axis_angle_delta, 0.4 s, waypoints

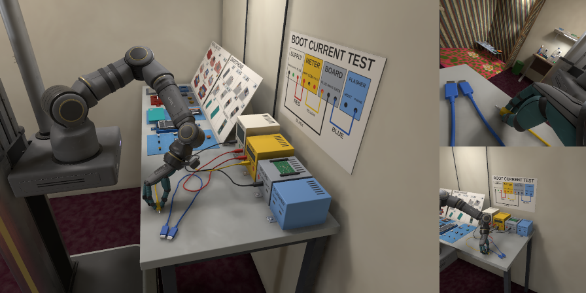R 293 -226 13, -5 -32 -95, -100 -6 7, 7, tips 13 30 104, 18 49 106, 4 49 104. Base. Camera 307 -847 541, 22 84 -49, 97 -24 2

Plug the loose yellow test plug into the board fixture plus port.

position: 0.7 0.0 5.0; rotation: 0.00 0.00 1.00 7.8; gripper: 0.0; thumb: 0.2 1.9 -0.8; index: -0.1 -1.2 -0.4; middle: 0.0 -0.4 -0.1
base: 0.0 0.0 0.0
